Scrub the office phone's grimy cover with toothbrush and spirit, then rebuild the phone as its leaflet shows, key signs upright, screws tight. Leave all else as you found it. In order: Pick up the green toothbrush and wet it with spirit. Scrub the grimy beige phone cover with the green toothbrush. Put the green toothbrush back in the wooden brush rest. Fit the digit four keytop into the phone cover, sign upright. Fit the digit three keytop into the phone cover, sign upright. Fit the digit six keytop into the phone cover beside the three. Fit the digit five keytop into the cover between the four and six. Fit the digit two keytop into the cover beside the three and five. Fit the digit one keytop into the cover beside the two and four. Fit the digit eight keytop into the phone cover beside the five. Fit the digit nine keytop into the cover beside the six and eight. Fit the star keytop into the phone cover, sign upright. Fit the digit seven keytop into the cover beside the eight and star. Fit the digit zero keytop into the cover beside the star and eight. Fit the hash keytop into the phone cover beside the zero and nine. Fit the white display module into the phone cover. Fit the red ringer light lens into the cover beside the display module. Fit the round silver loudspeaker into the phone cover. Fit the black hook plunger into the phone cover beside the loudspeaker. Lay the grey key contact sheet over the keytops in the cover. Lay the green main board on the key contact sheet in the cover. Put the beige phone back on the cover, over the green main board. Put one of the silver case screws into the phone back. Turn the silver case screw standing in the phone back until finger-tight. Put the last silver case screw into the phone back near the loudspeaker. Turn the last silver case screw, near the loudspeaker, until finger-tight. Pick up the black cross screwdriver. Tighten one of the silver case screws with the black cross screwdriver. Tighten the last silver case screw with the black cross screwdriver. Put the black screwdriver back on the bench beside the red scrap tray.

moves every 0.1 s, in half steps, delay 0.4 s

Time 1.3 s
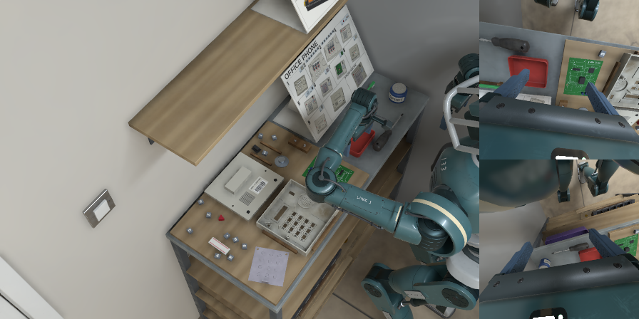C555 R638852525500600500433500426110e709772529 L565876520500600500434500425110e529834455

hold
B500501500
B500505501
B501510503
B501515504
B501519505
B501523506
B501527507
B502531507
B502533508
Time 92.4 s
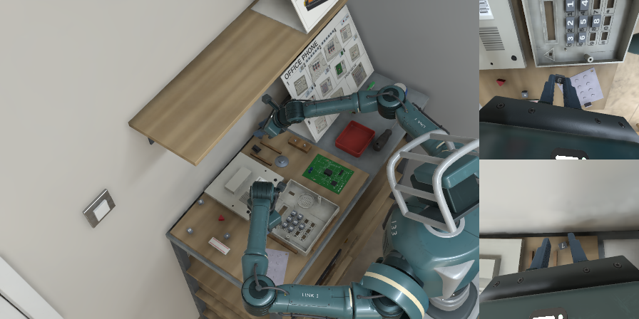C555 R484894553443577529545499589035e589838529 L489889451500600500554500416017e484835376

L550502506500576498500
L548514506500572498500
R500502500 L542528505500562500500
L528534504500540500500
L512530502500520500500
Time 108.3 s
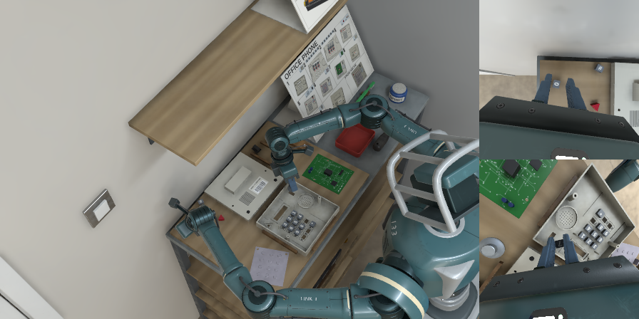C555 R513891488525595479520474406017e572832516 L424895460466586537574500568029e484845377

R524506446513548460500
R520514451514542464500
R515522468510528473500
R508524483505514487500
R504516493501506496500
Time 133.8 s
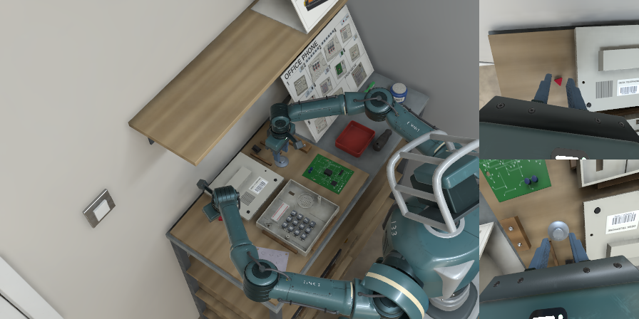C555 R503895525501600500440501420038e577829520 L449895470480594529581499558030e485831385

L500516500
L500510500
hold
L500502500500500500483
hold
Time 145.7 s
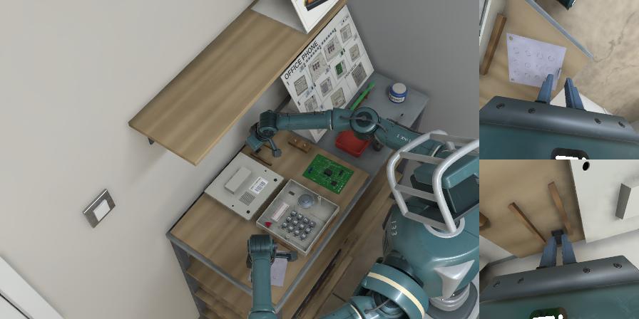C555 R482901539478594525427501432011e567838509 L485895413500600500479500402023e491832339

R509458488e515460515
R518468473500498500500
R533482450498494500500
R546494428498492498500
R558500410498492498500
R564502397498490500500e538456524
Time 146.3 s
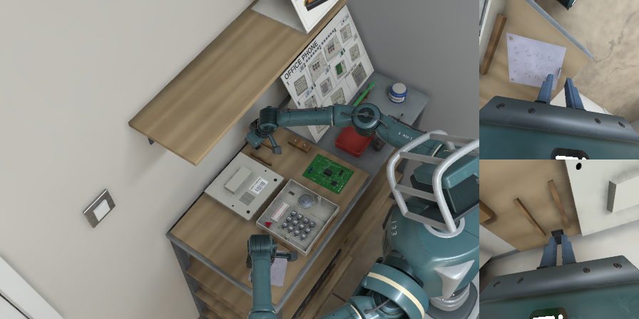C555 R482895538477594526427501432011e568833511 L485895413500600500479500402023e491832339

R570502390498488500500e532454515
R572500390498490498500 L500500500
R564500401498490498500
R553502415498492498500
R537506440498494498500
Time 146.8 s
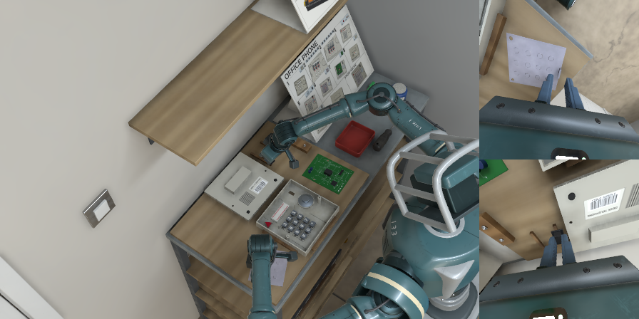C555 R495892518475594524432501427011e579821520 L485895413500600500479500402023e491832339

R519510469
R507520487e495502497
R501528496e493506496
R500520500
R500508500
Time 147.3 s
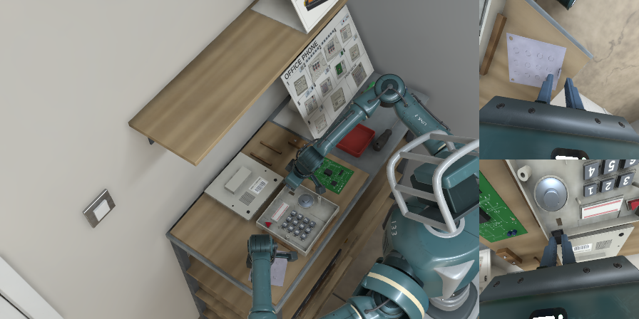C555 R510893493474594522438501421011e583815521 L485895413500600500479500402023e491832339

R500502500
hold
hold
R495500503502498500500
R491502504
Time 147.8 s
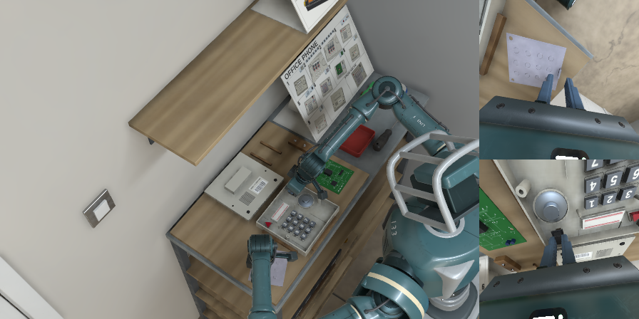C555 R510897492474594521438501421011e581816520 L485895413500600500479500402023e491832339

R491506504502500500500
R496508501
R500510500 L500512500
R500510500 L502528498502500500500
R500508500 L502532498
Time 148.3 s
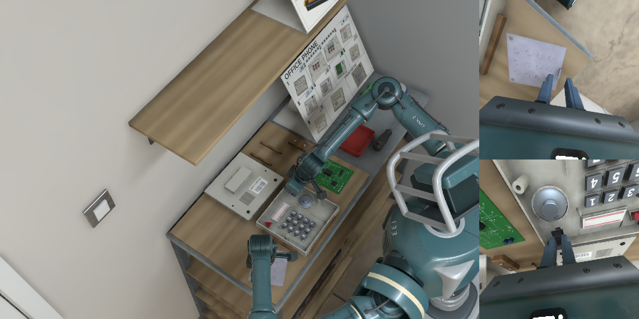C555 R510898492474594522439501421011e581816520 L485895413500600500479500402023e491832339

R500506500 L502528498
R500508500 L500520500
L500510502
R500504500 L500504500
hold
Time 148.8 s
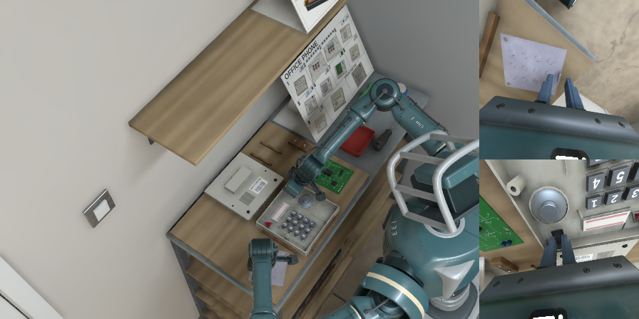C555 R509900492474594522439502421011e580818520 L485900413500600501479501402023e491833338

hold
R500502502500500500510 L500500500500500500477
R500502502500500500507
R500500500
hold
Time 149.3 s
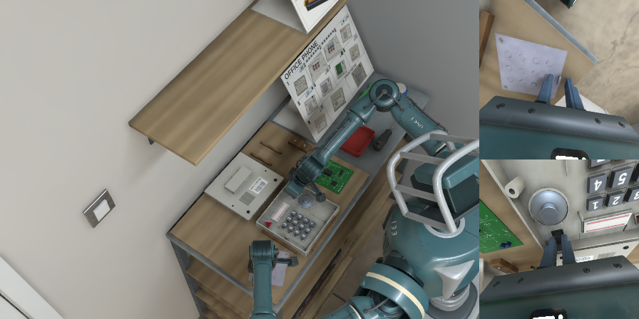C555 R509901492473594522439502421011e580818520 L486903413500600501479501402023e490834339

hold
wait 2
R500486500 L500488502
R500466500 L502470502
R502462502502492498500 L514452513500490500500e498476512
R507468504505480495514 L529442528500474500500
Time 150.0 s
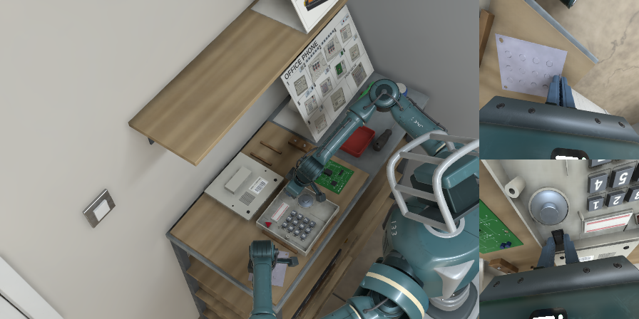C555 R509901493473594522439502421018e580818520 L486903413500600501479501402002e490834339

R514480509507462487500e517482508 L551456549500458500500
R519492514510444482500e518486510 L570480566498444498500
R525500516512434480500 L580494576498436498500
R527502516512430480500 L583500581500432498500
R526498514512428482500 L583500581502430500500
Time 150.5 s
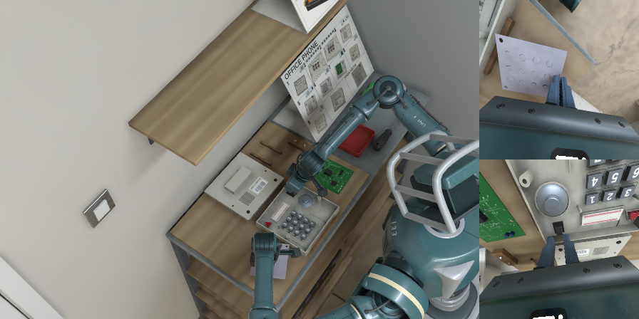C555 R510894493474594522445504417020e582815520 L489893416499600501488501401002e490830341

R526500514510428482500e521498515 L584500579500430500500
R527500516510428482500e522496513 L579500574500436498500
R527500516510428482500e520500512 L568502563502444498500
R525500516510426484500e521504515 L548508545502458498500
R526500514507426485500e523504515 L525514526500476500500
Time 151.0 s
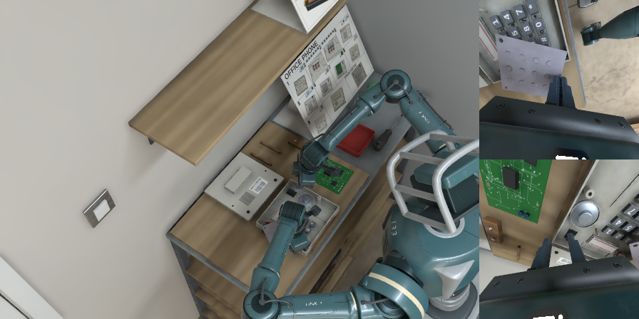C555 R516893497479596518504519402032e588814524 L510891436499600500546500411002e484826366

R525500516505428485500e522504513 L510514510500490500500
R525500516505428485500e522504513
R525500516505426487500e524506513
R528500514504426489500e524506513
R527500516502426488500e526506514
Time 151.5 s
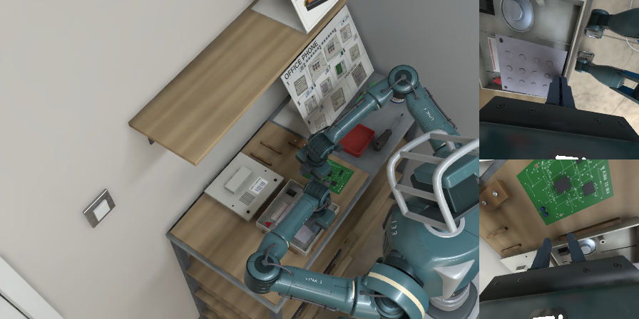C555 R523893501484598514563520425032e594814528 L525892450500600500579500438002e487825388

R525500516502426488500
R525500516502426488500
R526500514500426490500
R526500514498426489500e521506508
R527500516498426491500e525506509
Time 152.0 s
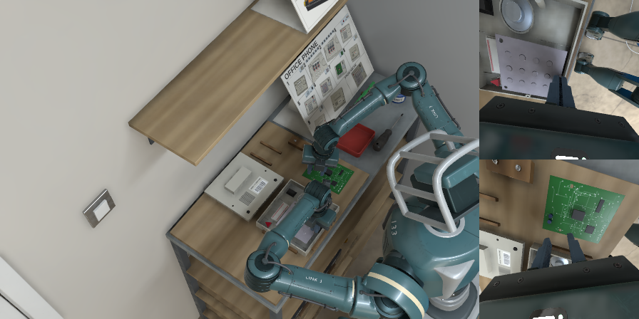C555 R531893505491599508599510492032e601815532 L526893451500600500580500440002e487825388

R523500515497432493500e523506509
R520502512497440493500
R514508509499458496500
R507516504500482498500
R502514500500494500500
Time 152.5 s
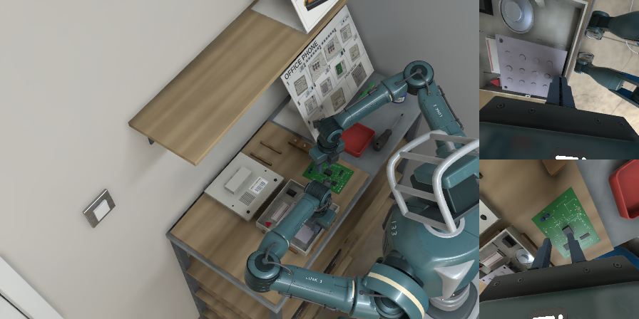C555 R538893509497600504585501553032e607818535 L526893451500600500580500440002e487825388

hold
hold
L499506504
R500502500 L499512506502498502500
R502518498 L499512504
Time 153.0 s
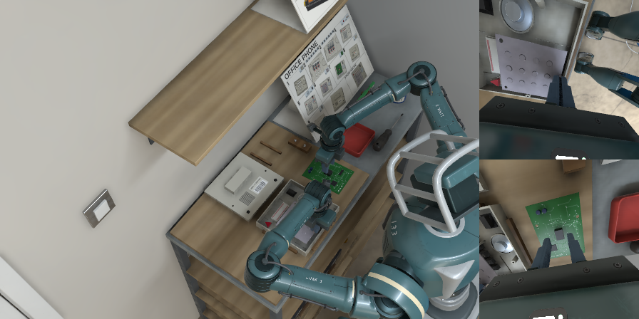C555 R542896511500600501558499581032e610820536 L526893451500600500580500440002e487825388

R504532499 L502510500
R502534498 L502510500
R500528500 L500510500
R500518500 L498510500
R500510500 L500508500
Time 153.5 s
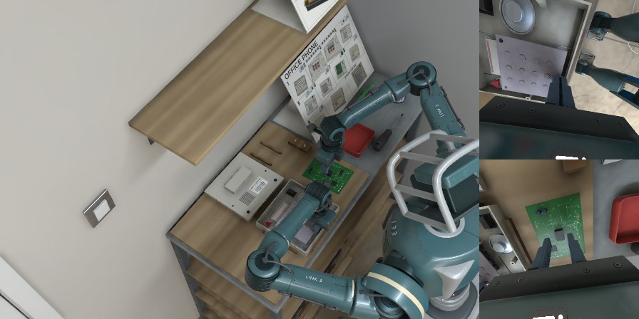C555 R542897511500600501558499581032e610821536 L526895452499600501581501441002e487826389

L500504500
hold
L500500500
hold
hold
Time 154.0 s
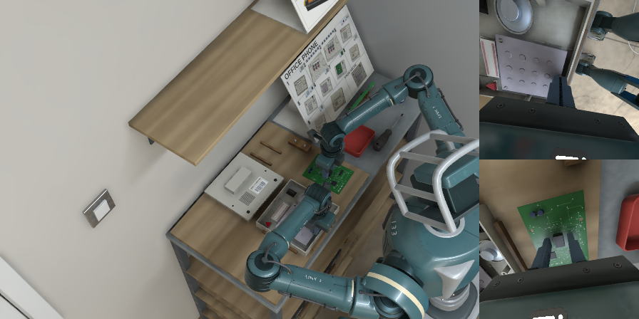C555 R542904511500600501558499581032e609824537 L526898452499600501581501441002e487828390

R500500500498500500477 L500500500500500500510
hold
hold
hold
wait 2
L500488500
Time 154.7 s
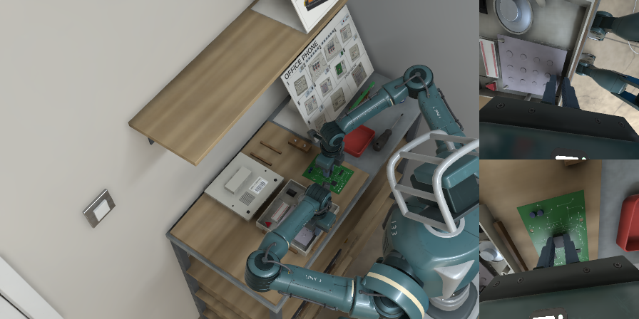C555 R542904511500600500558500581018e609824537 L526898452499600501581501441012e487828390

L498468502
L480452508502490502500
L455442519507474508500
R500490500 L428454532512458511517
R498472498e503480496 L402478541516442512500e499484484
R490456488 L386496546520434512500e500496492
